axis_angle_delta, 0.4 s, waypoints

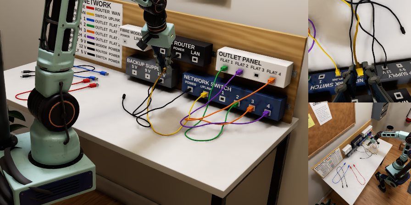R 514 181 979, 39 24 -89, -51 86 1, 15. Base. Camera -345 -1007 1492, 52 75 -41, 83 -55 4

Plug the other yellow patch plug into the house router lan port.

position: 8.6 0.5 0.8; rotation: 0.02 -0.08 -1.00 9.6; gripper: 0.0
